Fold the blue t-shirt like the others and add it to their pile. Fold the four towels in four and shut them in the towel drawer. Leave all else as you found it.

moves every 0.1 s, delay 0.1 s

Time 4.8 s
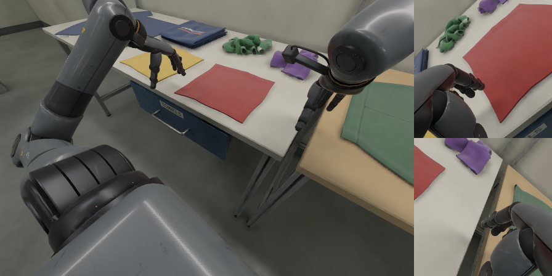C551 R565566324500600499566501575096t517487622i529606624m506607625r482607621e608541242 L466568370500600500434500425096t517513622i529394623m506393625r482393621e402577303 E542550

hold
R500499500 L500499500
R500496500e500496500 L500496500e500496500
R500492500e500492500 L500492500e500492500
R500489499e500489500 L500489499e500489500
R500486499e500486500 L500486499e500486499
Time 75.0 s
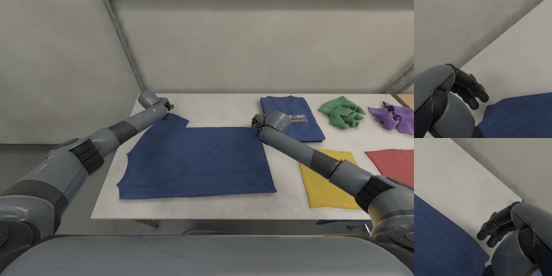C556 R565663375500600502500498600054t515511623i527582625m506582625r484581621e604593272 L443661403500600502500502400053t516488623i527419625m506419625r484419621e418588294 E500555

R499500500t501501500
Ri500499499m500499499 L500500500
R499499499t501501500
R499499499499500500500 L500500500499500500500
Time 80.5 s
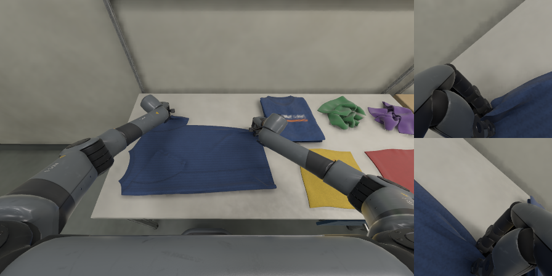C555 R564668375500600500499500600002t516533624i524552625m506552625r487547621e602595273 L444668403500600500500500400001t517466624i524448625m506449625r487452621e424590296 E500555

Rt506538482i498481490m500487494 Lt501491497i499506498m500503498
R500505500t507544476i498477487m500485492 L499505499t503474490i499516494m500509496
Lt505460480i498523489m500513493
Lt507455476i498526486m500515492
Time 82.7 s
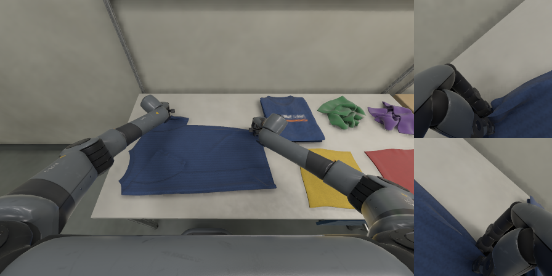C555 R564668375500600500499500600000t516536624i524551625m506552626r487547621e602595273 L443668402500600500500500400000t517464624i524449625m506450626r487452621e423590296 E500555

R501496500m500484491 L500489495501500500500
R500492498501500500500i498476487 L499483492
R501489497502501500500m500483491 L500479489502500499500
R501489497502501500500 L501478487
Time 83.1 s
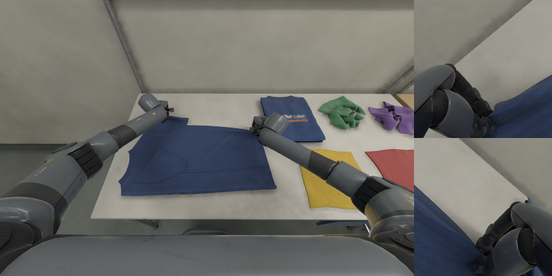C556 R564665374500600502500498600000t516536624i524551625m506552626r487547621e603595271 L443661399500600502501502400000t517464624i524449625m506450626r487452621e414590291 E500555

R501490497502500500500 L500478487502500500500
R500491498503500500500 L500479487502500500500
R501493497503500500500 L500480485502500500500
R500493496503500500500 L501478483502500500500
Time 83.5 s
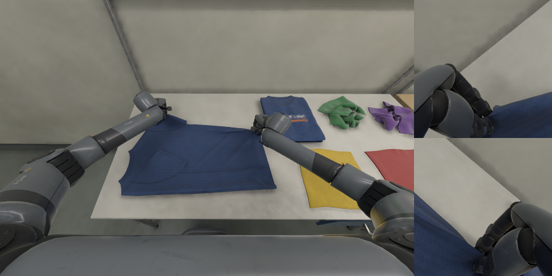C556 R564661373500600506500494600000t516536624i524551625m506552626r487547621e605594268 L443651393500600506501506400000t517464624i524449625m506450626r487452621e405589285 E500555

R500493495503500500500 L501479481502500500500
R500493495503500500500 L500480481503501500500
R501495494503500500500 L500482481503501500500e481493485
R501495495503500500500 L500484480502500500500
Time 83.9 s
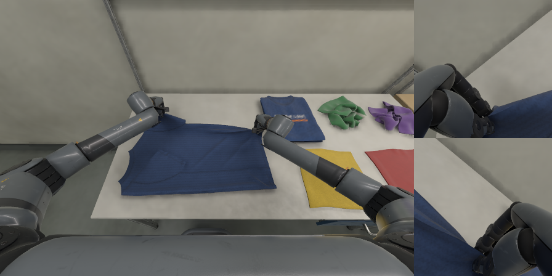C556 R565658371500599510500490599000t516536624i524551625m506552626r487547621e607594265 L443642385500599511500511401000t517464624i524449625m506450626r487452621e397587278 E500555

R501497495503500501500 L500488479502500500500
R500498494503500500500 L501490479503500499500
R500498493503500500500 L500493477503500500500
R500499492504500500500 L500495475503500500500
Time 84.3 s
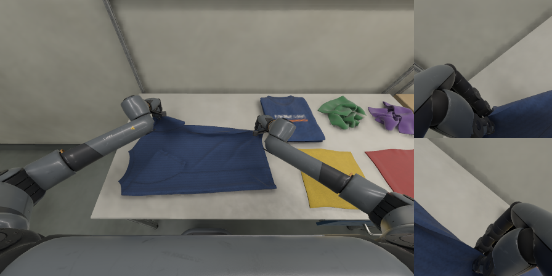C556 R565657369499599515500485599000t516536624i524551625m506553626r487547621e608595261 L443637376500599515501515401000t517464624i524449625m506450626r487452621e391587270 E500555

R501500491505500500500 L500497474504500500500
R500499491505500500500 L500497473504500500500
R500499491504500500500 L500498472504501500500
R501500492504500500500 L500498473504501500500
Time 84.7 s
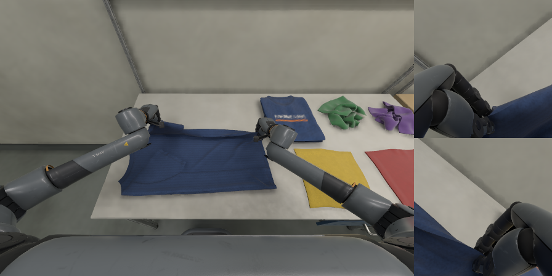C556 R565656365499598521500479598000t516536624i524551625m506553626r487547621e609597255 L443635364500598522501522402000t516464624i524449625m506450626r487452621e386587259 E500555

R501501492505500500500e501503488 L500500474504500500500
R500501492505500500500e500504488 L500502475505500500500e492498477
R500502493505500500500 L500505475505500500500e494500476
R501503494505500500500 L500510475505500500500
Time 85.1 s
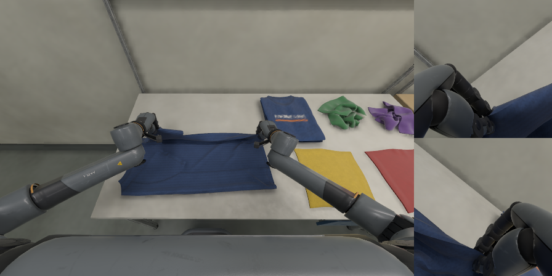C556 R565656362499596529500471596000t515536624i524551625m506553627r487547621e609599249 L443636353500596529501529404000t516463624i524449625m506450626r487452621e383587249 E500555

R501504494505500500500 L500514476505500499500
R500504494505500500500 L500516477505501499500
R500505495506500500500 L500517478505501500500
R500506495506500500500 L500518478505500500500
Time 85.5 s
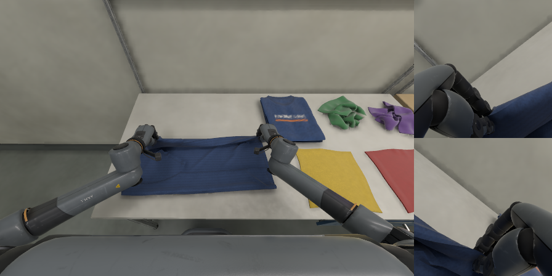C556 R565658360499593536500464593000t515537624i524551625m506553627r487547621e606603243 L442642343500593536500536407000t516463624i524449625m506450626r487452621e384590237 E500555

R501506495505500500500 L500518479505500500500
R501505495504501500500t508542477 L500518480505500500500e506506477
R500506495504501500500 L500519481504500500500e507505479
R500506496504500500500 L500520482503500500500
